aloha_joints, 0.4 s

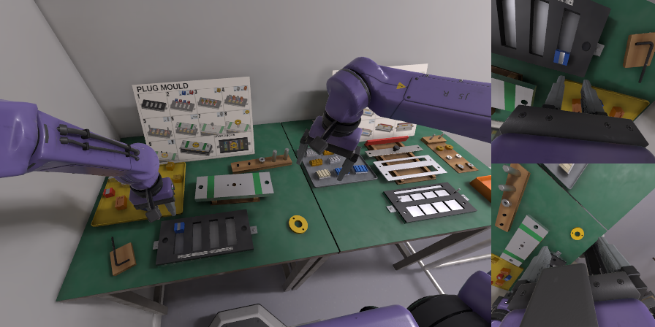R joints 151 58 44 118 87 104 -126, 419 -255 221, 1 0 -100, -65 -76 0, 94. L joints 153 -6 10 117 13 -41 25, 441 171 75, 0 0 -100, -9 100 0, 33. Torso joints 681. Base. Camera 127 -14 596, 66 -11 -74, -17 -99 0
[2.665, -0.108, 0.167, 2.037, 0.224, -0.719, 0.443, 0.36, 2.644, 1.010, 0.768, 2.064, 1.517, 1.813, -2.192, 1.00, 0.681, 0.000, 0.000, 0.000]

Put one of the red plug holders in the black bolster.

[2.455, -0.010, -0.036, 1.687, 0.278, -0.900, 0.524, 0.36, 2.643, 1.008, 0.768, 2.062, 1.518, 1.813, -2.192, 1.00, 0.681, 0.000, 0.000, 0.000]
